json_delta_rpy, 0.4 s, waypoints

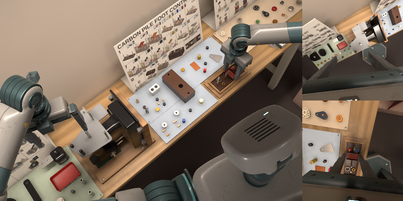R 550 -236 27, 0 0 -100, -94 -34 0, 56. L 362 451 400, 0 0 -100, 0 -100 0, 128. Base. Camera -54 238 1260, 44 -7 -90, -33 -94 -9

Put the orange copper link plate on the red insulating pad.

{"right": {"position": {"x": 0.6, "y": 0.6, "z": 16.6}, "rotation": {"roll": 0.2, "pitch": -0.1, "yaw": 0.4}}, "left": {"position": {"x": -0.2, "y": 0.0, "z": 0.2}, "rotation": {"roll": 0.0, "pitch": -0.1, "yaw": 0.0}}, "base": {"forward": 0.4, "left": 0.1, "turn_left": 0.0}}
